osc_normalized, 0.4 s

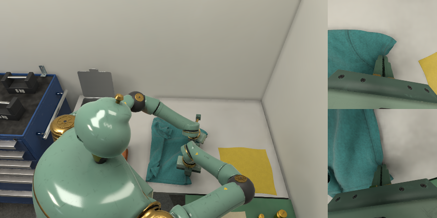R 429 -48 14, 4 3 -100, 55 -83 0, 2. L 620 56 17, 45 8 -89, 19 -98 1, 3. Base. Camera -62 -407 1131, 46 49 -74, 72 -69 -1

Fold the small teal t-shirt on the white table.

[-0.025, 0.025, 0.080, -0.079, -0.064, 0.022, 0.97, -0.047, 0.061, 0.164, -0.111, 0.000, 0.099, 1.00, 0.000, 0.000, 0.000]
